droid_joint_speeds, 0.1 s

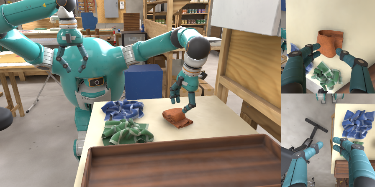R joints 156 53 -78 94 125 -103 -11, 438 -36 1011, 0 0 -100, 0 100 0, 24, tips 0 -22 145, 12 20 146, -12 20 146. L joints 145 73 -111 63 -55 103 34, 570 349 881, -28 -7 -96, 91 29 -29, 40, tips 0 29 145, 12 -28 146, -12 -28 147. Torso joints 269. Base. Camera 1220 83 1219, -91 16 -39, 18 98 -1

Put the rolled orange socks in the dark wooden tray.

[0.00, 0.00, 0.00, 0.00, 0.00, 0.00, 0.00, 0.80, 0.000, 0.000, 0.000, 0.000, 0.000, 0.000, 0.000, 0.000, 0.000, 0.48, 0.77, 0.01, 1.57, -0.54, -0.65, 1.03, 0.68, 0.000, 0.000, 0.000, 0.000, 0.000, 0.000, 0.000, 0.000, 0.000, 0.000, 0.000, 0.000, 0.00]
